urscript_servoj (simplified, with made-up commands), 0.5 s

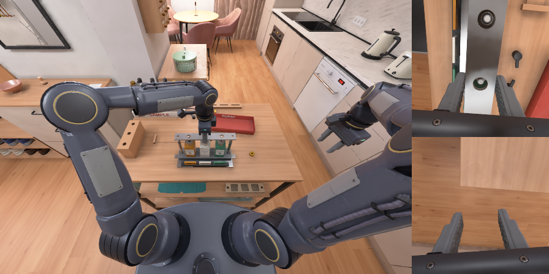R joints -22 11 -64 89 -5 73 -139, 353 -479 231, 0 1 -100, 99 17 0, 45. L joints -11 38 34 91 -36 75 -33, 430 3 190, 0 0 -100, 100 0 0, 38. Torso joints 578. Base. Head 0 53. Camera 47 -1 684, 61 0 -80, 0 -100 0
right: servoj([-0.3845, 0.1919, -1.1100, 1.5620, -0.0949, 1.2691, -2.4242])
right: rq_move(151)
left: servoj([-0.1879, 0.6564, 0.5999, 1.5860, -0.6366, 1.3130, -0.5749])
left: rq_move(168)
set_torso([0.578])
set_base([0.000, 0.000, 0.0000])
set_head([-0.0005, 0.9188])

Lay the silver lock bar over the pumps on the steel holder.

left: servoj([-0.1823, 0.6687, 0.5898, 1.6087, -0.6489, 1.2796, -0.5675])
left: rq_move(186)
set_head([0.0017, 0.9180])
